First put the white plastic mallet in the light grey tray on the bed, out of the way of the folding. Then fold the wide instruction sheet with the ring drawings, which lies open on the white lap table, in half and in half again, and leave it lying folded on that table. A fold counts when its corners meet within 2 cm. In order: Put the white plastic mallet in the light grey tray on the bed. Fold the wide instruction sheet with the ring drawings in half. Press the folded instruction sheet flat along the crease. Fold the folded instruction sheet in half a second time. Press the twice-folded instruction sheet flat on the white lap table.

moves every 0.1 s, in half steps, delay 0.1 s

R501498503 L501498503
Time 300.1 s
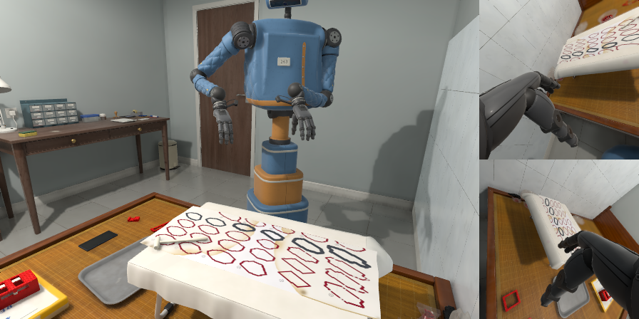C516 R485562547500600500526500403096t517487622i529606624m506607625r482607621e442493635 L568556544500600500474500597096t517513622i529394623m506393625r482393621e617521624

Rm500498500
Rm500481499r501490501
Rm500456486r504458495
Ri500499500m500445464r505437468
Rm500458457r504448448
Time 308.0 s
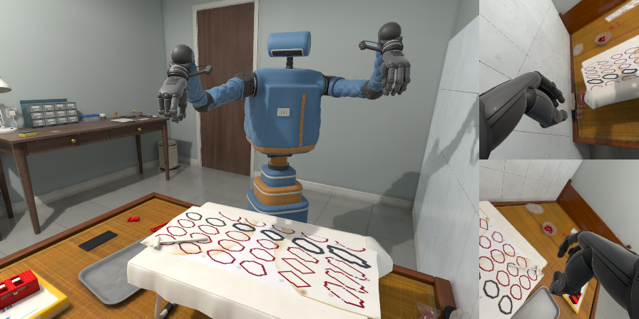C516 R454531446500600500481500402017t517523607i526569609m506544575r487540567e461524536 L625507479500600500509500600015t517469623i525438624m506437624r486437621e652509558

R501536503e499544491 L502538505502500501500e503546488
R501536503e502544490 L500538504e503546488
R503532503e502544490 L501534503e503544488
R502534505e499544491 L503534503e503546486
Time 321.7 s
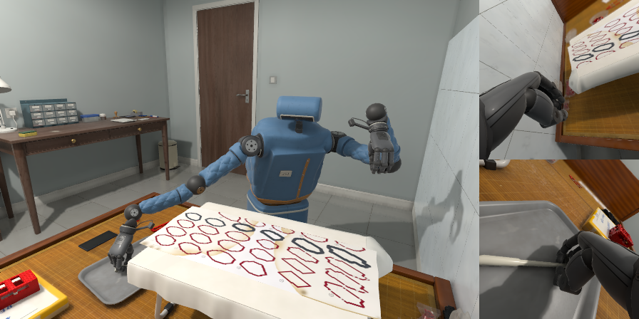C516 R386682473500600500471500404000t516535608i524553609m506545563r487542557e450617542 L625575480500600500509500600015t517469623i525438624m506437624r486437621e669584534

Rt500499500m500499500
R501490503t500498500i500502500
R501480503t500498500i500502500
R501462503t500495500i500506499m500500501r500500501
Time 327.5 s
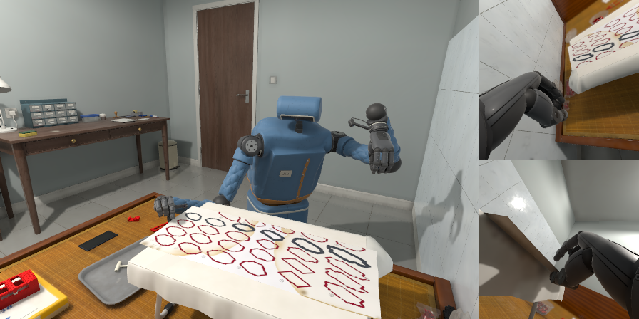C516 R442613453532533411505406467011t517527623i525565625m506544575r487541567e479645546 L625575480500600500509500600015t517469623i525438624m506437624r486437621e669584534

R504456502503516499500i500495500e514506497
R509458499502518501500t500503500i500495500
R519462497502518501500t500504500i500495500
R524468495500516500500t500504500i500495500
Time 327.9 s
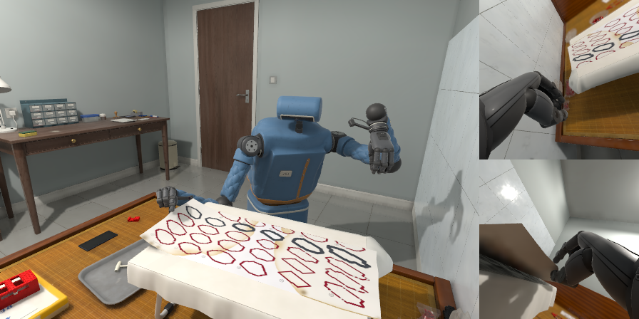C516 R443606453521535409501406465005t517530623i525560625m506544575r487541567e481646546 L625575480500600500509500600015t517469623i525438624m506437624r486437621e669584534

R524474495500512500500t500504500i500494500
R517480496500508500500t500504500i500494500
R509488499499504502500t500504500i500494499
R504494502t500504500i500494499
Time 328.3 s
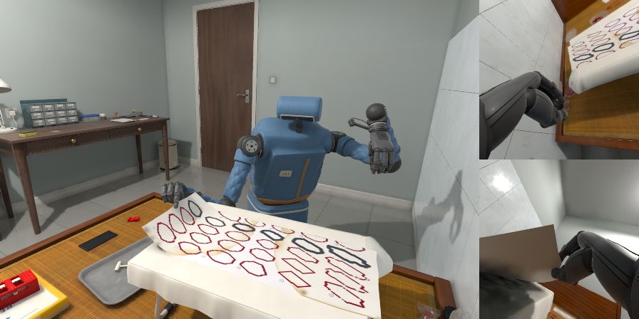C516 R447601451514535407498407464000t517535623i524553625m506544575r487541567e485648546 L625575480500600500509500600015t517469623i525438624m506437624r486437621e669584534

Rt500504500i500495499
Rt500505500i500496499
Rt500506500
Rt500507499
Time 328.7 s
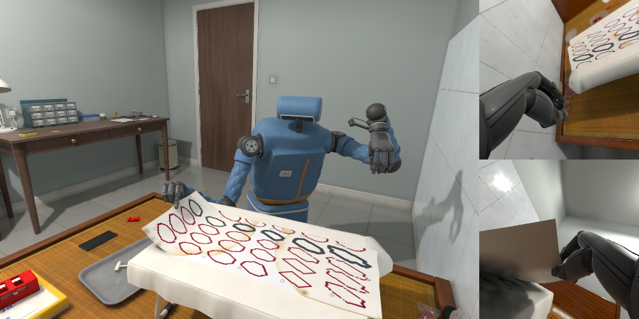C516 R447601451513535407498407464000t517536624i524551625m506544575r487541567e485648546 L625575480500600500509500600015t517469623i525438624m506437624r486437621e669584534

Rt501506498i500493498r500500499
Rt501509497i499491496m500500497r500500497
hold
R501484503501502503500m500500497r500500497
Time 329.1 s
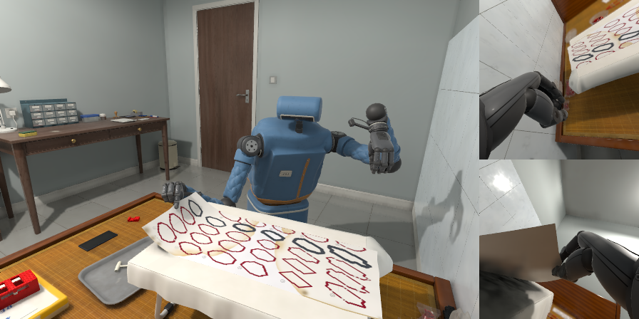C516 R447601451513535407498407464000t515538624i524551625m506544572r487541564e485648546 L625575480500600500509500600015t517469623i525438624m506437624r486437621e669584534

R502468505503502510500i499491497m500500497r500500497
R503448510505502519500m500500497r500500497
R502430512509502525500m500500497
R501420513512502529500m500500497r500501498e437462485
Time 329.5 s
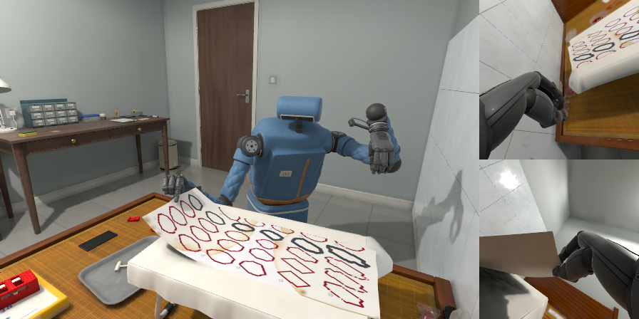C516 R447594452508539408507408461000t515537624i524550625m506544569r487541561e481646546 L625575480500600500509500600015t517469623i525438624m506437624r486437621e669584534

R498416514511502531500e434452482
R491416516509502530500e431444484
R482418518508502529500
R474420522508500527500
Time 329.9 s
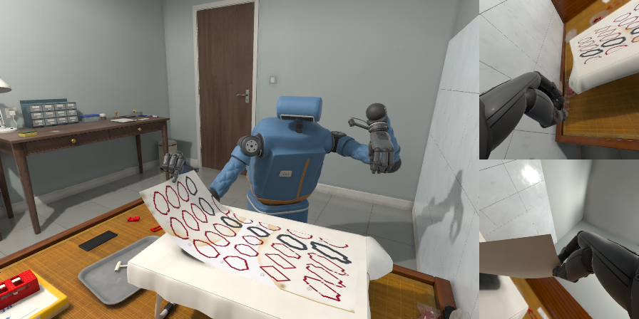C516 R445576455497548412527416453000t515537624i524550625m506544567r487542560e466636543 L625574480500600500509500600015t517469623i525438624m506437624r486437621e669584534

R466422525509500525500
R462424525508502527500
R462426525506502526500
R462428525507502525500
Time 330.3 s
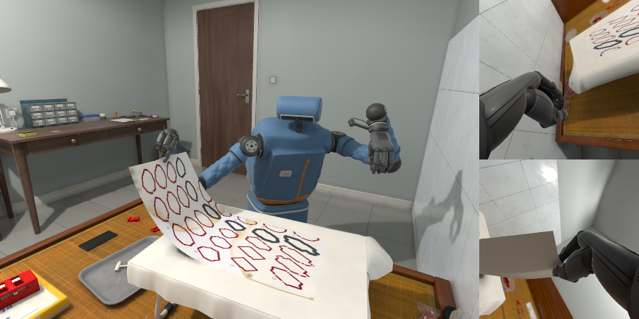C516 R436560460485552416543427447000t514537624i524550625m506544567r487542560e451620543 L625575480500600500509500600015t517469623i525438624m506437624r486437621e669584534

R462430525507502525500
R469438522506500522500
R478452517505500515500
R487470512503502510500
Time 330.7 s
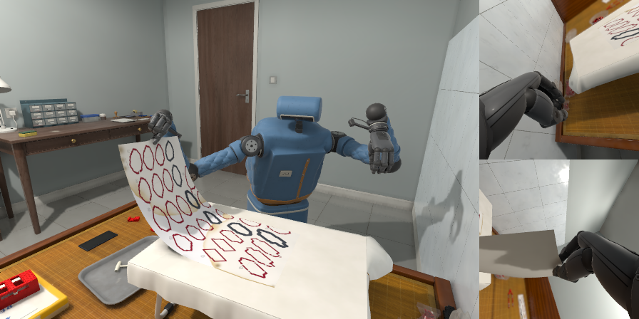C516 R428545465476554419555439443000t514537624i524550625m506544567r487542560e440600545 L625575480500600500509500600015t517469623i525438624m506437624r486437621e669584534

hold
R499496502
hold
hold
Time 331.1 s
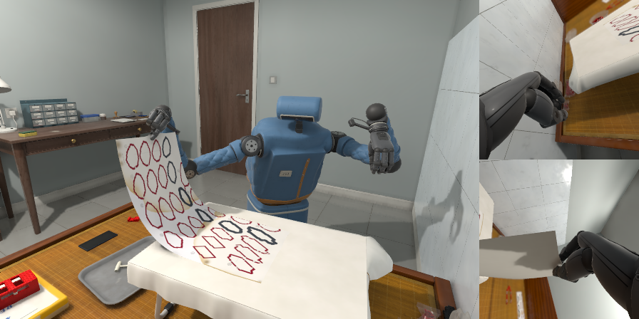C516 R427544466474553420556440442000t514537624i524550625m506544567r487542560e440599545 L625575480500600500509500600015t517469623i525438624m506437624r486437621e669584534

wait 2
Lt502499500i500497501
Lt521493499i502481502m500490503r500497501
Lt543473489i505450495m500466505r498479503
Lt547456473i507434480m500435495r495450498
Lt528445459i506442471m500426477r494434483
